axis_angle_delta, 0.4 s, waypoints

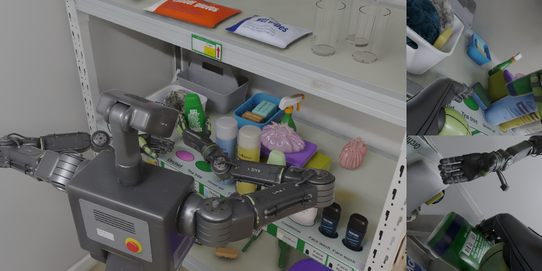R 465 35 229, 90 31 30, -30 95 -8, 65, tips 15 10 125, 21 91 128, 4 90 125, -12 89 122, -28 91 109. L 413 142 110, -4 -99 -17, -98 0 22, 96, tips 15 9 124, 21 -102 125, 4 -102 125, -12 -103 122, -28 -102 103. Base. Camera -665 -522 1065, 74 35 -58, 42 -91 -1

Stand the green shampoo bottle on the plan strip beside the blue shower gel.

right position: 0.4 -0.9 -10.0; rotation: -0.11 0.92 -0.39 6.4; gripper: 5.0; thumb: -0.1 4.4 -1.2; index: -0.1 -1.6 0.1; middle: 0.0 -2.0 -0.3; ring: 0.0 -0.7 0.0; little: 0.0 0.1 -0.1
left position: 0.0 0.0 -0.1; rotation: -0.27 -0.13 0.95 0.3; thumb: 0.0 0.0 0.0; index: 0.0 0.0 0.0; middle: 0.0 0.0 0.0; ring: 0.0 0.0 0.0; little: 0.0 0.0 0.0
base: 0.1 0.0 0.0
